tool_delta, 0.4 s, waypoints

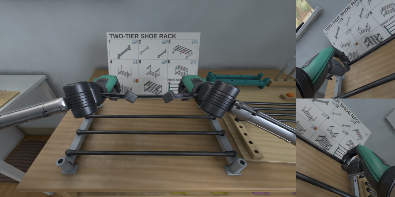R 135 306 372, 0 91 42, 0 -42 91, 7, tips 15 35 124, 24 57 125, 6 57 126, -10 42 56, -22 41 51. L -126 306 373, 0 91 42, 0 42 -91, 7, tips 15 -36 125, 24 -57 126, 7 -57 126, -10 -43 56, -22 -42 51. Base. Head 0 27. Camera 403, 0 66 76, 100 0 0

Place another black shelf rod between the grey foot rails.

R496491519500500500493t502517494i498492497m499492496r500500500l501499501 L504507519500500500493t502482494i498510496m499507497r500500500l501501501 B500500500
